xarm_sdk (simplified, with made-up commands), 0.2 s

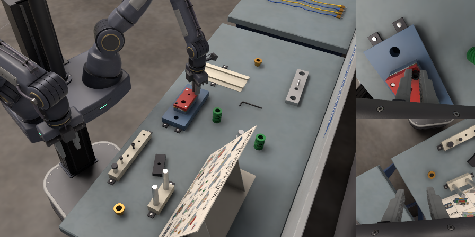R 459 -197 349, 0 0 -100, 2 100 0, 35. L 315 437 79, 0 0 -100, 98 -21 0, 12. Base. Camera 1139 -385 1165, -51 44 -74, 66 75 0
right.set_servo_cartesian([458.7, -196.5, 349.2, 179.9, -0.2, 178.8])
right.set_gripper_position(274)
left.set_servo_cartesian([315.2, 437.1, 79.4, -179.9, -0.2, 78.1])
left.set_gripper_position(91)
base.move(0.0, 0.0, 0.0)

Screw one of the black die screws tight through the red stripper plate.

right.set_servo_cartesian([458.7, -196.3, 349.3, 179.9, -0.2, 178.8])
left.set_servo_cartesian([315.3, 436.8, 78.7, -179.9, -0.1, 78.1])
left.set_gripper_position(176)
base.move(0.1, -0.1, 0.0)
